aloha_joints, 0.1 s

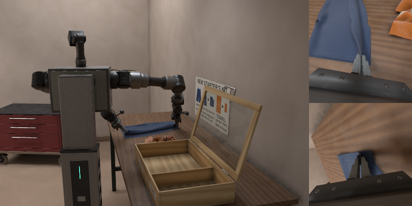R joints 72 76 -115 78 -13 -4 -3, 518 -666 44, 58 -7 -81, -81 -15 -57, 6. L joints 64 -15 -111 95 -34 -51 88, 324 -248 54, 29 -60 -74, -96 -17 -23, 3. Torso joints 793. Base. Camera -1716 -353 717, 97 -6 -22, -6 -100 -1
[1.120, -0.267, -1.936, 1.661, -0.593, -0.883, 1.542, 0.02, 1.265, 1.332, -2.010, 1.365, -0.220, -0.062, -0.046, 0.06, 0.793, 0.000, 0.000, 0.000]

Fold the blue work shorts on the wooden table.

[1.063, -0.268, -1.960, 1.641, -0.534, -0.932, 1.461, 0.02, 1.219, 1.318, -2.012, 1.340, -0.128, -0.051, -0.035, 0.07, 0.793, 0.000, 0.000, 0.000]
